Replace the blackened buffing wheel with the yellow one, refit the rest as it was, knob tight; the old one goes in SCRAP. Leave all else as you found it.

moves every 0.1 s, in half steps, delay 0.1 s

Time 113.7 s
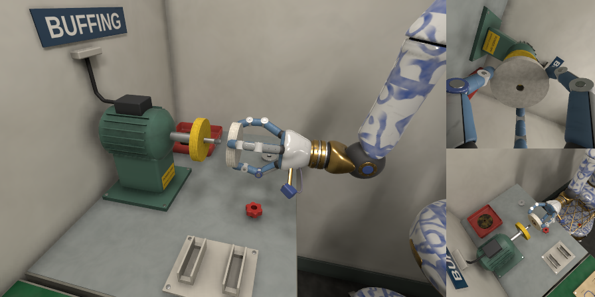C530 R508569366403500525500400500093t500444646i547527646m454526647e592491345

R482498508
R476498508
R476498508
R480498506
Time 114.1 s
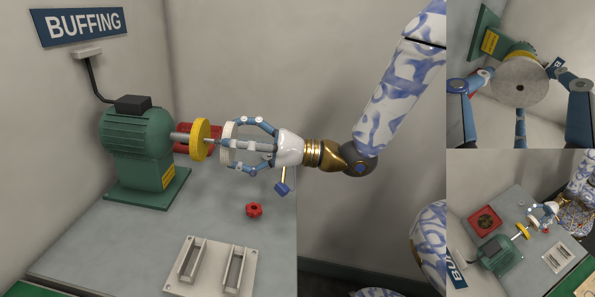C530 R504568367403500525500400500093t500444646i547527646m454526647e592492346

R482498506
R486498504
hold
hold
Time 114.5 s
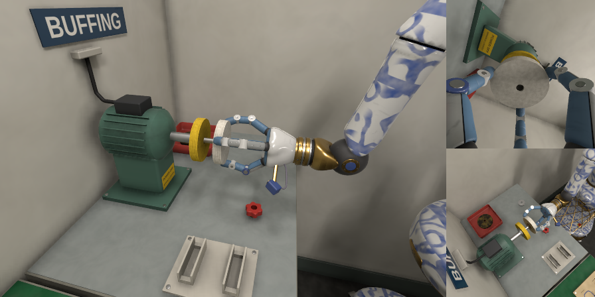C530 R501568368403500525500400500093t500444646i547527646m454526647e591492346

hold
R486500502
R472500506
R468500508
R472500508
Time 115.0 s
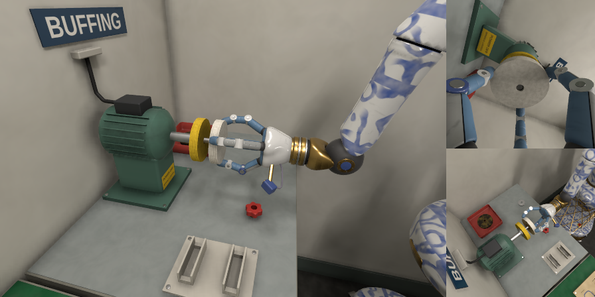C530 R498568369403500525500400500093t500444646i547527646m454526647e589493346

R476498506
R482500506
hold
R498500502
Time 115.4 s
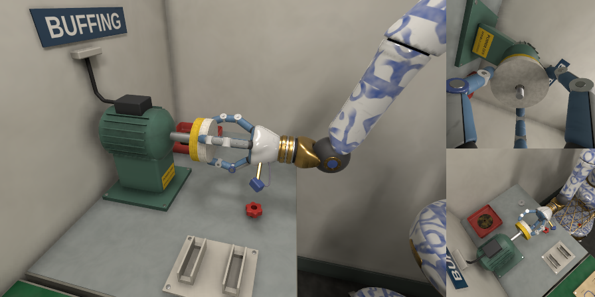C530 R493568370403500525500400500093t500444646i547527646m454526646e588495347

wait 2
Rt500511499i483492498m517492498
Rt500501500i500500501m500500501
Rt500499500i501500500m499500500
Rt500498500i501501500m499501500
Rt500498500i501501500m499501500
Rt500498500i502501500m498501500
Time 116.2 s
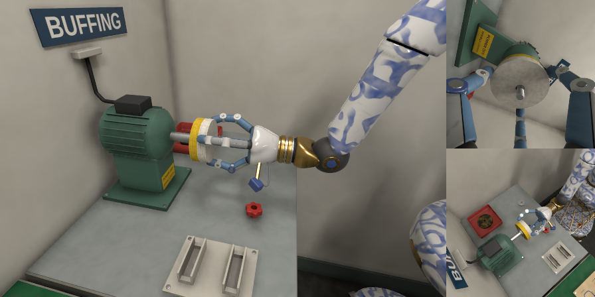C530 R493568370403500525500400500098t500442646i549528647m452527647e588495347

Rt500493500i507504500m492505500
Ri507504500m492505500
hold
hold
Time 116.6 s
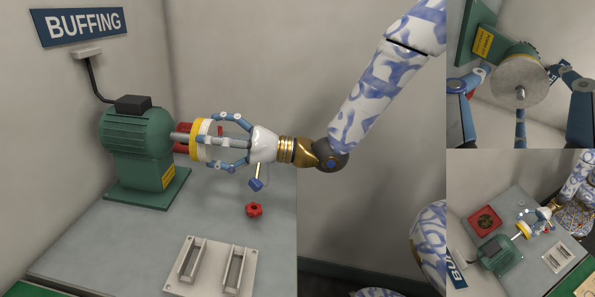C530 R493568370403500525500400500112t500436646i555532647m445532647e588495347

hold
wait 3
R514500496
R542500488
R564500488500500496500
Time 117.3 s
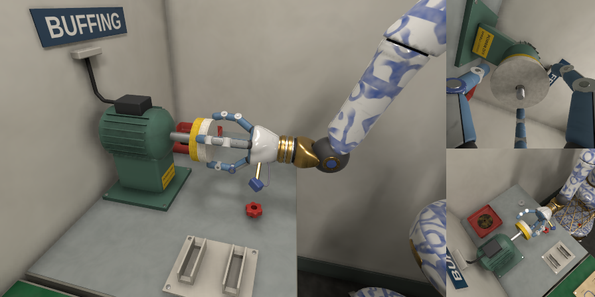C530 R494568370403500525500400500114t500435646i556532647m444532647e588495347

R572502494498502488500
R564506508494506480500
R546510524490510472500
R532512534488510466500
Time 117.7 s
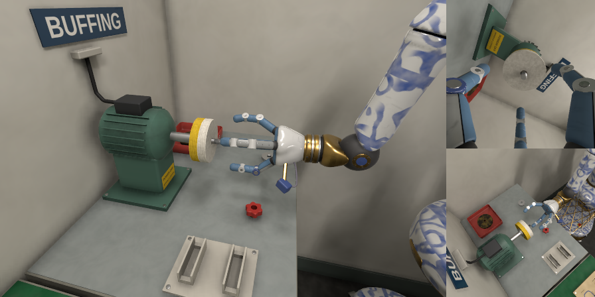C530 R507569369404508526493400502115t500435646i556533647m444533647e596488345

R526510538488510464500
R524510538488510462500
R522512538488510462500
R522512540486510464500
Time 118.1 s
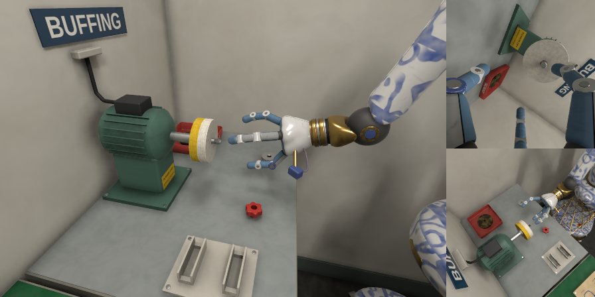C530 R513573377411533531468406511115t500435646i556533647m444533647e607481343

R524512538486510464500
R522512538484508464500
R522512538484508466500
R522512540484510466500
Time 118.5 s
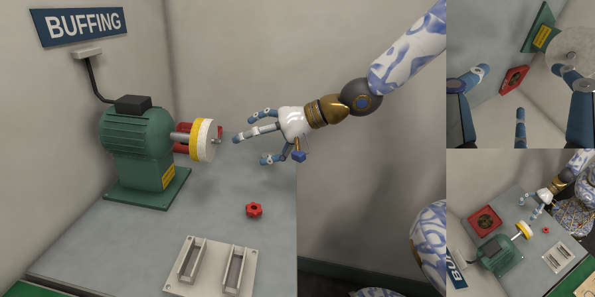C530 R518576385425558532447418523115t500435646i556533647m444533647e614478343

R522512538484510464500
R522514540484510464500
R522514540482508466500
R522514538482508468500
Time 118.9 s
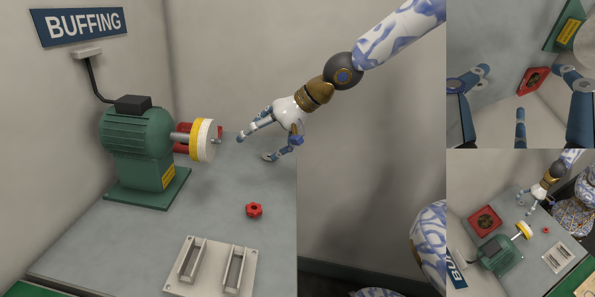C530 R523579393444578529431437535115t500435646i556533647m443533647e615479347

R522514540482508466500
R522516540480508466500
R522516540480508468500
R522516540480508468500
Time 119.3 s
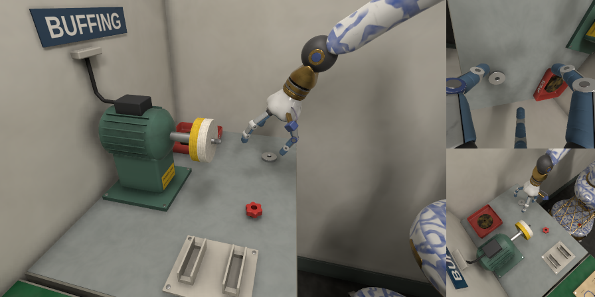C530 R528583401466592519421461546115t500435646i556533647m443533647e610482355

R522514540480508468500
R522516540480508468500
R522516540480508470500
R516512530484506476500
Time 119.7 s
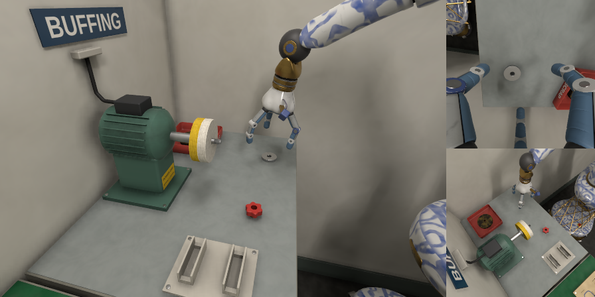C530 R533586409489599506417487555115t500435646i556533647m443533647e602490364

R508506514
hold
hold
hold
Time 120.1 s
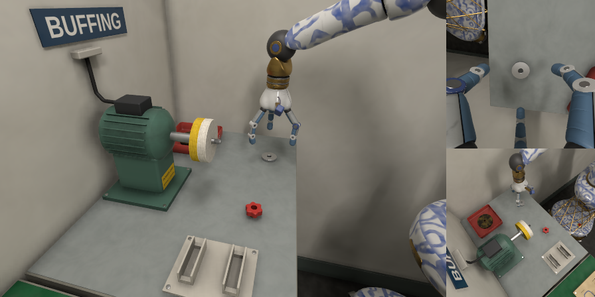C530 R536588413499600500418500557115t500435646i556533647m443533647e598496369

hold
R500508500t500508500i495497500m504498500
R500516500t500513500i490495500m509495500
R500522500t500513500i490494500m510494500
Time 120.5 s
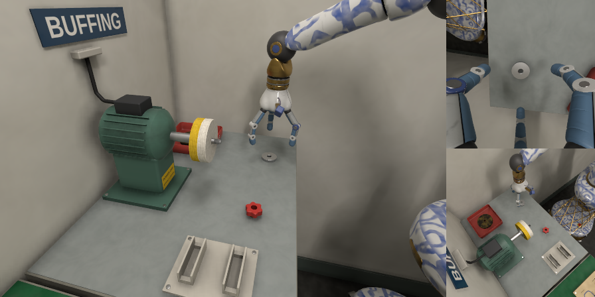C530 R536589413499600500418500557110t500438646i554531647m445532647e598496369

R500522500i490494500m510494500
R500522500i490494500m510494500
R500520500t500502500i490494497m510494498
R500520500t500504500i490494493m510494494
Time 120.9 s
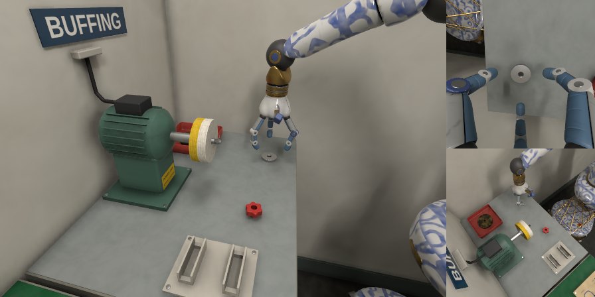C530 R536594413499600500418500557084t500449646i542524647m457525647e597498369

R500520500t500507500i491495492m509495492
R500522500t500511495i495497494m505497494
R500522500t500511493i499499499m502499498
R500522500t500506500i494496497m507496496
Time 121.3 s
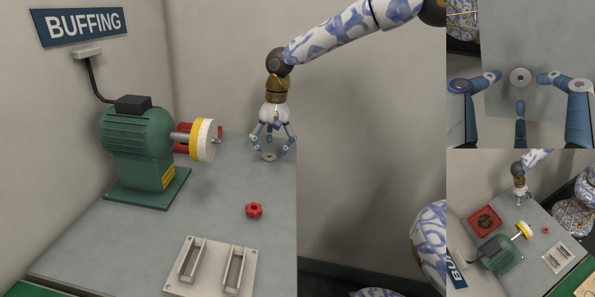C530 R536598413499600500418500557062t500458644i532518639m467519639e596499370

R500522500t500500499i500500499m501500499
R500522500t500502498i499500500m501500500
R500522500t500508495i494497498m506497498
R500522500t500502497i502501501m498501501
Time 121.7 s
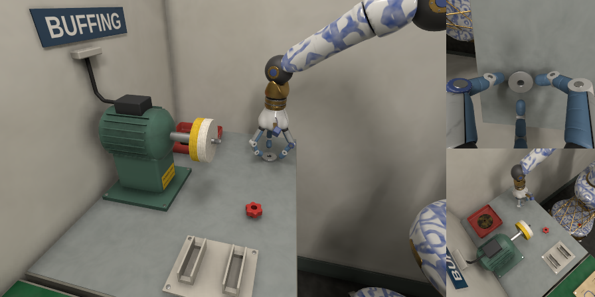C530 R536603413499600500418500557056t500462641i530517638m470518638e595501371

R500522500t500499498i502501500m498501500
R500522500t500497499
R500522500
R500514500
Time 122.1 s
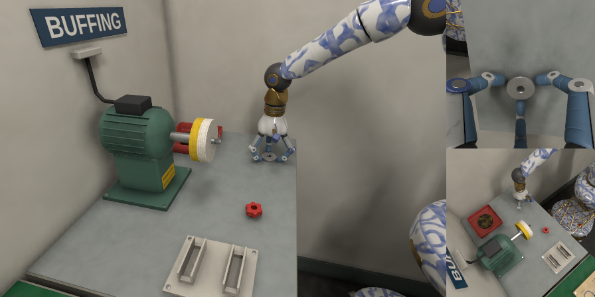C530 R536607413499600500418500557056t500464638i531518638m469518638e593503372

hold
Rm499500501
Ri501501501
Rm498500501
hold
Rt500499502i502501502
Rm498500502
Rt500502500i498499497m502498497
Rt500505495i496498495m504497495
hold
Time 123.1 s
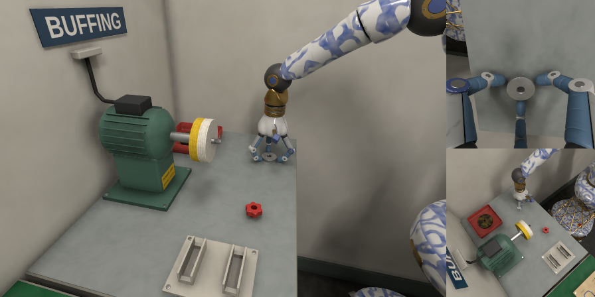C530 R536607413499600500418500557056t500464637i531518637m469518637e593503372

Ri496498497m504498497
Ri496498499m504498499
Rt500501500i495497500m505498500
Rt500501501i500499500m500501500
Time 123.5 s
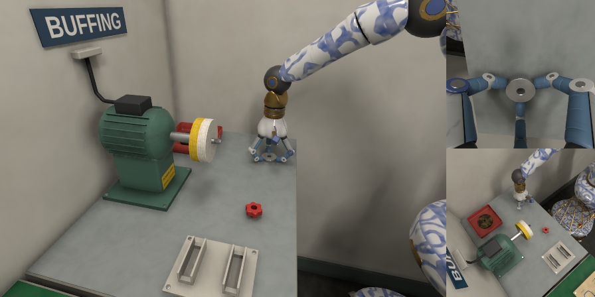C530 R536609413499600500418500557046t500468632i527516633m473515633e593504373

Rt500503501i494496497m506497497
Rt500509498i487493492m513493492
Rt500514495i482490488m518489488
R500498500i483491490m516490490
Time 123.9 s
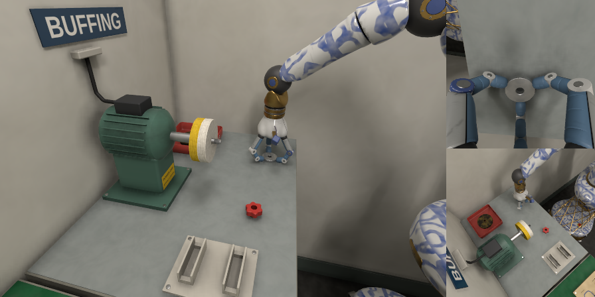C530 R536609413499600500418500557043t500469634i525514632m476514632e593503373

R500478500
R498454498
R494438490506498506500
R488440480510496514500
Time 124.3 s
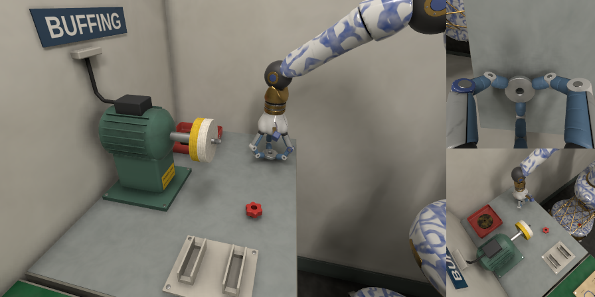C530 R536604413499600500418499557041t500470633i525514631m476514631e594501371

R482452470516494524500
R478466464518492528500
R478474460520490530500
R478476460520490532500
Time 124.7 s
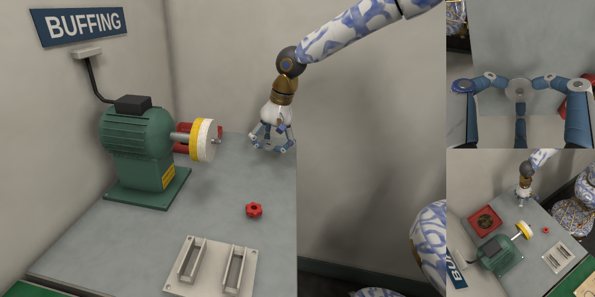C530 R532594407484598510417481553041t500470633i525514631m476514631e601491363

R478478462518492532500
R478478462518492532500t500513494m515490492
R476478460518492532500
R476478460518492532500
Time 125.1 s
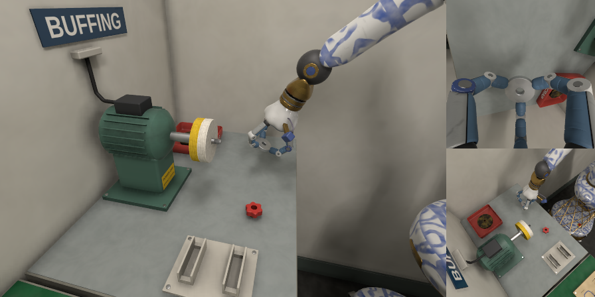C530 R526589399461590521422456543041t500470633i525514631m476514631e608484355

R476478462516490534500
R476478462516490534500
R478478462516490534500
R476480460516492534500
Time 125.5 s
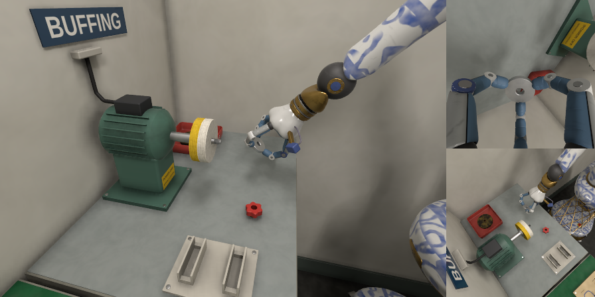C530 R521584392440574528433433532041t500470633i525514631m476514632e611480348

R476480462514492534500i484492492m515489492
R474480462514492534500
R476480464514490536500
R476480462514490536500
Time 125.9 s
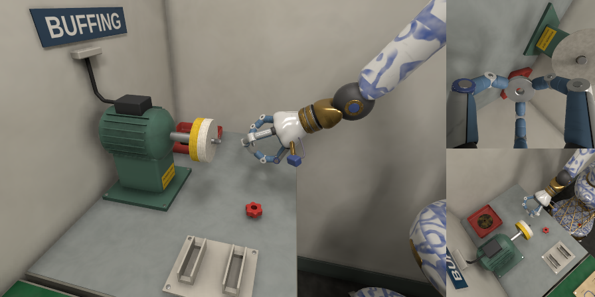C530 R515579383422554531450416520041t500470633i524514632m476514632e610480345

R474478464514492536500
R474478462512492536500
R474480462512490536500
R474480464512490536500
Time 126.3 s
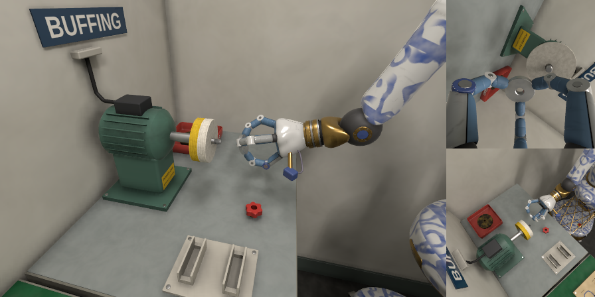C530 R510574375409530530472404509041t500470633i524514632m475513632e603483345

R474480464510490536500
R476482466510492534500
R486488480506496522500t500513493
hold
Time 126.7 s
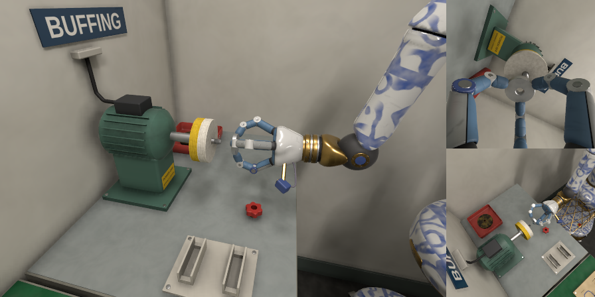C530 R505569368403504526496400501041t500470633i524514632m475513632e593490347

hold
R500500500
R498500500
R488498504
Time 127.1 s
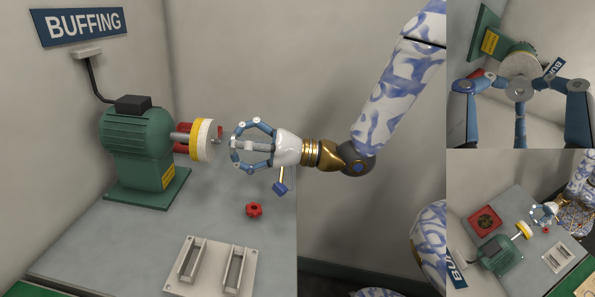C530 R504569367403500525500400500041t500470633i524514632m475513632e592492347

R478498506
R474498506
R478500506
R482500506
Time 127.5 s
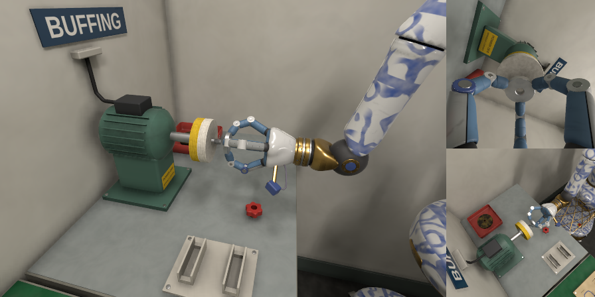C530 R500568368403500525500400500041t500470633i524514632m475513632e591493347

R486500504
R492498502
hold
hold
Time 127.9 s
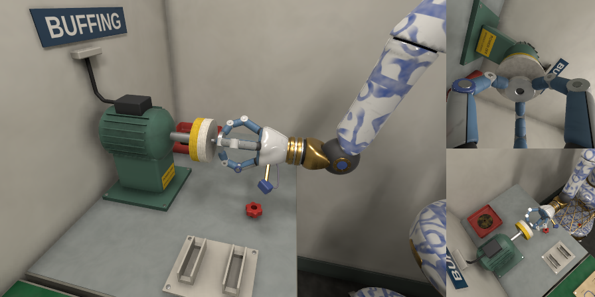C530 R497568369403500525500400500041t500470633i524514632m475513632e590493347

R500500500
R498500500t500514492i485491492
R490500502
R480500506
R478500506
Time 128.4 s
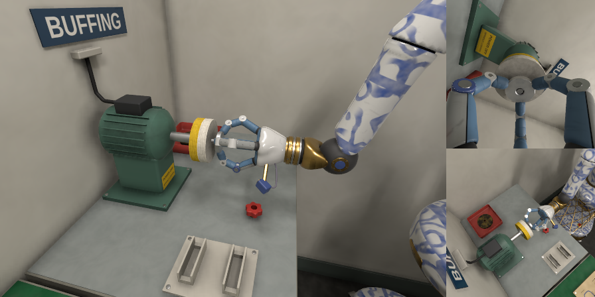C530 R496568369403500525500400500041t500470633i524514632m475514632e589494347

R484500504
R492498502
hold
hold
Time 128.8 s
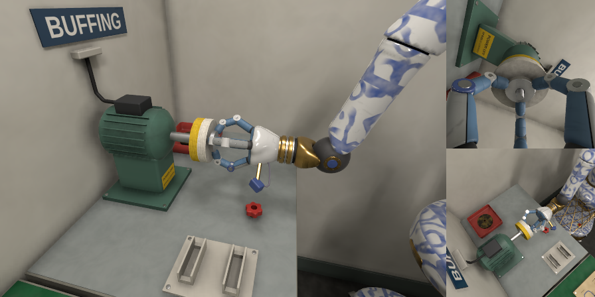C530 R493568370403500525500400500041t500470633i524514632m476514632e588495348

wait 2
Rt500511494i488492494m512491494
Rt500504498i495497498m505496498
Rt500499500i500500501m500500501
Rt500499500i501501500m499501500
Rt500499500i502501500m498501500
Rt500498500i502502500m498501500
Rt500496503i505503504m495503504
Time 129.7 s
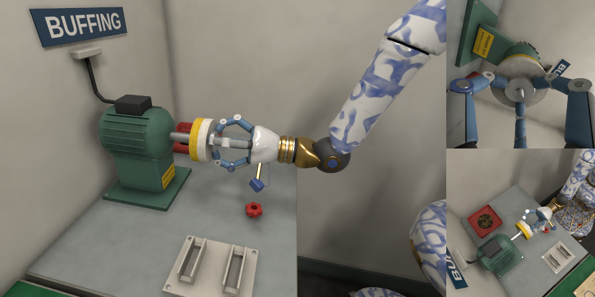C530 R493568370403500525500400500045t500468633i526515632m474515632e588495348

Rt500495504i505503505m495503505
Ri506504505m494504505
Ri506504505m494504505
R496500502i506504504m494504504
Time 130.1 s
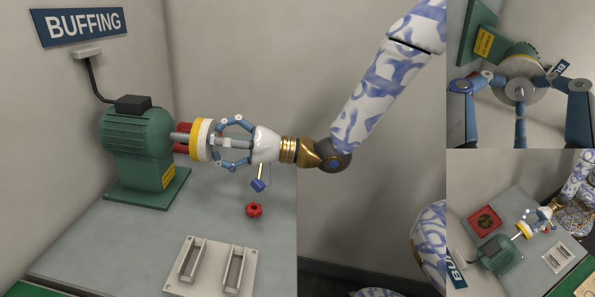C530 R494568369403500525500400500050t500465635i528516635m472516635e588495348

R516500496t500499500i506504504m494504504
R542500488t500500498i506503503m494504503
R562502482498498492500t500502499i501500500m499501500
R564504480496498484500t500501501i498498498m502499498
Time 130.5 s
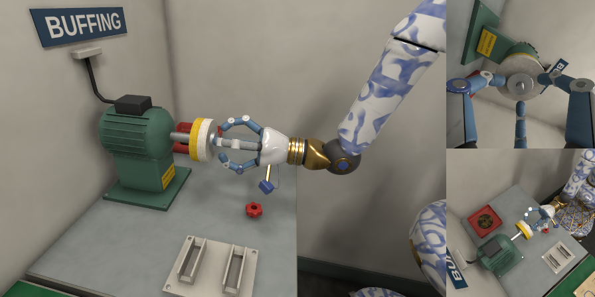C530 R500569368403501525499400500060t500464635i533520638m466520639e590493347

R546510482494498474500i497498498m503498498
R524514484492498468500
R512514488492498464500m502499499
R510514490490498464500
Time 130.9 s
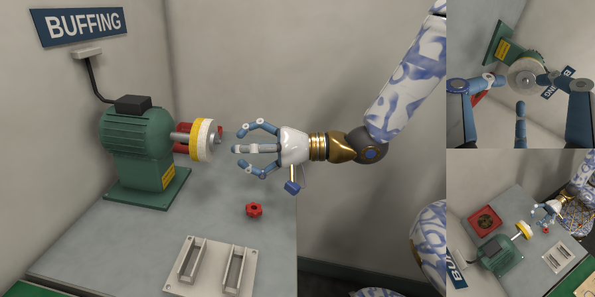C530 R508572364405520523480402504055t500465636i531518637m469518637e599486344

R510514490490498462500
R508514490492498462500
R506514488492498462500
R506514488492498462500
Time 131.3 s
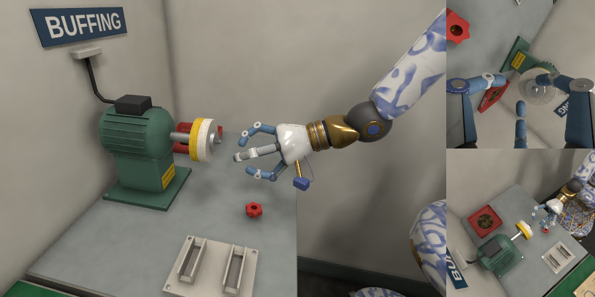C530 R510575362413546519455411509055t500465636i531518637m470518636e609480341

R508516490490498462500
R508516490490498462500
R506516490492498462500
R506516490492498462500
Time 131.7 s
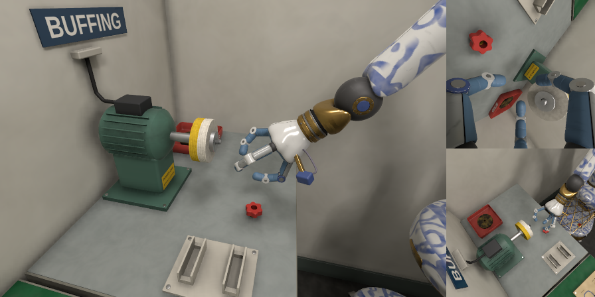C530 R512579360428568515433427514055t500465636i531518637m470518636e612478339

R506516490492498464500
R506516490492498462500
R506518490492498462500
R506518488492500462500
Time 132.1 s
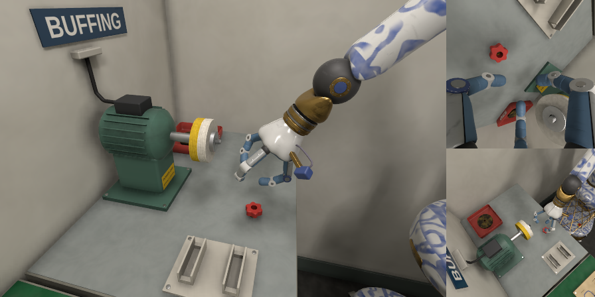C530 R513583357449586509416448516055t500465636i531518637m470518636e609479339

R506518490494500464500
R504516490494500464500
R504516490492498462500
R504518490492500462500
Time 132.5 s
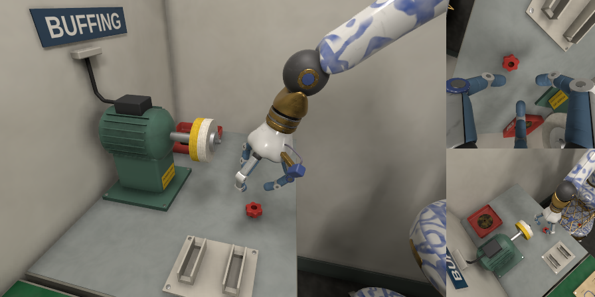C530 R515587355473596505405473518055t500465636i531518637m470518636e602484339

R506518490494500464500
R506516490494500468500
R504510494496500478500
hold
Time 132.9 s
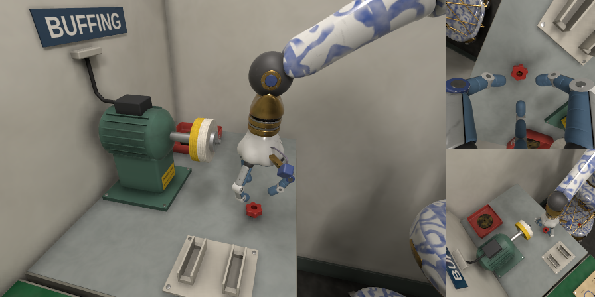C530 R517591352498600500402498518055t500465636i531518637m470518636e591491341

hold
hold
hold
R500524500
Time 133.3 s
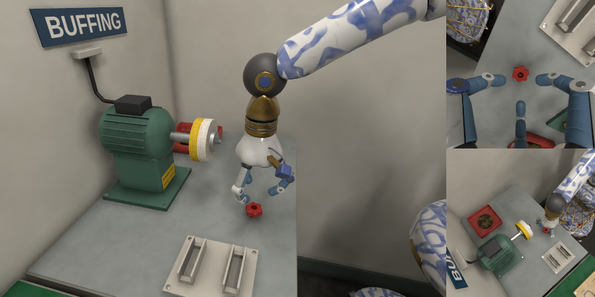C530 R517591352500600500402500518055t500465636i531518637m470518636e589492341

R500546498
R500556500
R500548500
R502544500
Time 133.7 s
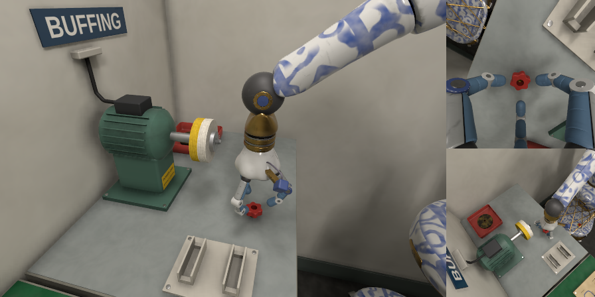C530 R517600352500600500402500518055t500465636i531518637m470518636e587495341

R500540500
R500524500
R500508500
hold
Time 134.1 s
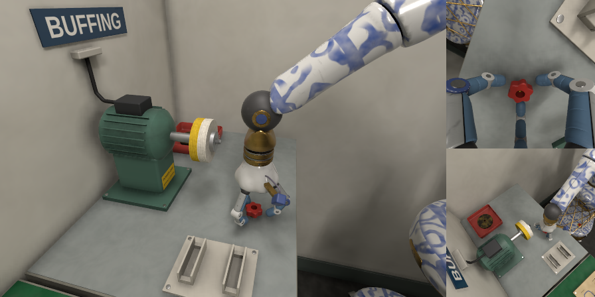C530 R517607352500600500402500518055t500465636i531518637m470518636e584498342

hold
hold
Rt500504496i495497496m504497496
hold
Rm504497497
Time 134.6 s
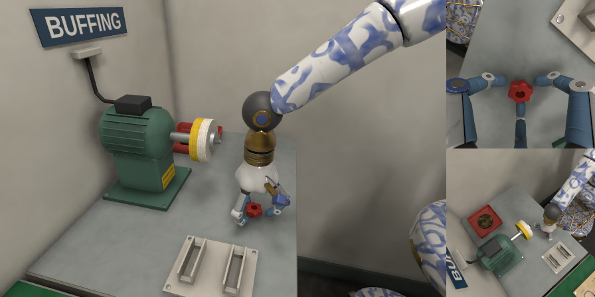C530 R517607352500600500402500518050t500467634i529516635m472517634e584498342

Rt500502499i497498499m504498499
Ri495497500m504498500
Rt500502500m504498500
Rt500502500i495497500m504498500
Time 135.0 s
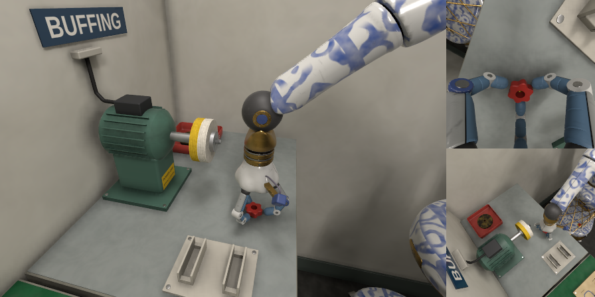C530 R517607352500600500402500518041t500470632i524514633m476514632e584498342

Rt500502500i495497500m504498500
Rt500505500i499500500m501500500
Rt500505500m499500500
Rt500503499i494497497m505497498
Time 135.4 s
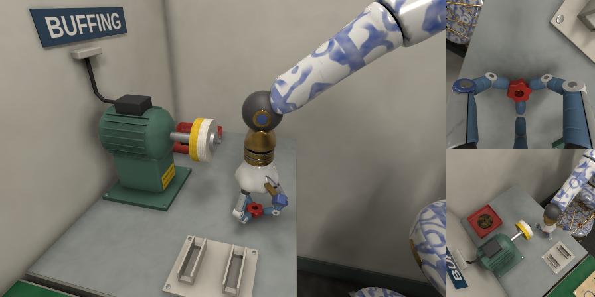C530 R517607352500600500402500518035t500473633i521512633m478513633e584498342

Rt500509495i483490489m516491490
Rt500516490i476485480m525486481
Rt500518489i475485479m526486479
R500486500500498500500i475486479
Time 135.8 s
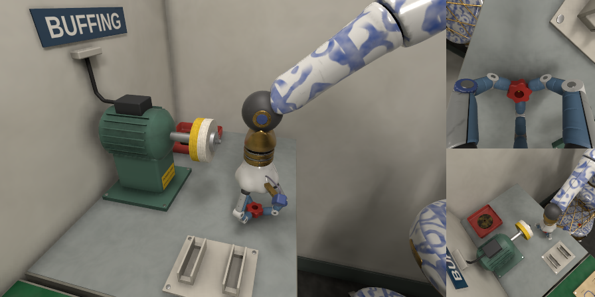C530 R517607352500600500402500518032t500474632i520511632m479512632e584498342

R500462500t500518489m525486481
R500446502502484508500
R498448506506460518500
R496456508510438526500
